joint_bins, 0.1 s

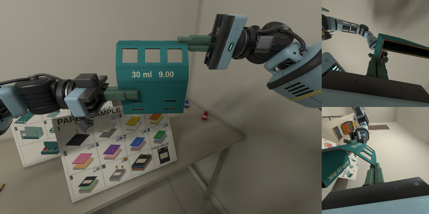R joints 116 43 -60 91 -27 49 31, 510 -73 491, 0 100 2, -19 -2 98, 2. L joints 136 52 -103 111 15 33 82, 458 47 388, -1 -100 1, 99 -1 12, 2. Torso joints 430. Base. Head -3 30. Camera 192 -5 504, 86 -5 -51, -5 -100 0

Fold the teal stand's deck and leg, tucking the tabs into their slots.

131 132 123 134 132 124 148 1 124 129 133 129 122 127 114 0 128 128 128 128 128 128
